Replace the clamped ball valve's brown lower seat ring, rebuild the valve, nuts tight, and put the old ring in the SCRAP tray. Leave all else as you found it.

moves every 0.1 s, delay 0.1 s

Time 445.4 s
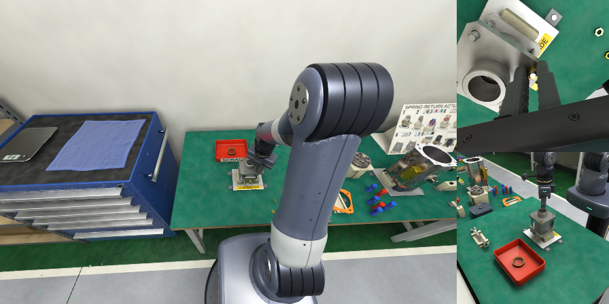C550 R534657354500600500576500435012e537533300 E497550

R500500500500555501500
R500500500500555500500
R500500500500556500500
R500500500500556500500
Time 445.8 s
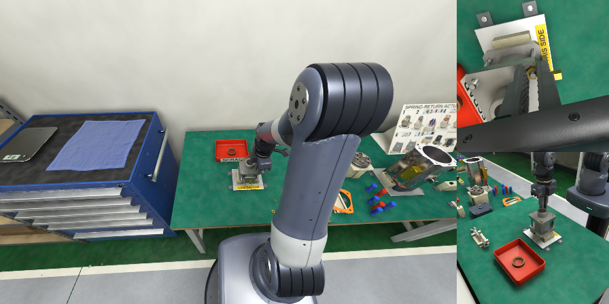C550 R531659352500600500502500400012e534534298 E497550

R500500500501556501500
R500500500501555501500
R500500500500554500500
R500500500500548500500
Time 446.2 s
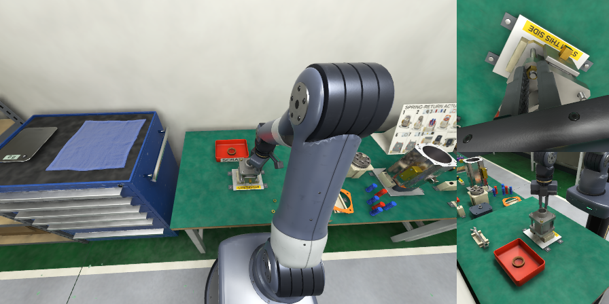C550 R531659352500600500427500431012e534534298 E497550

R500500500500539500510
R500500500500523500507
hold
hold
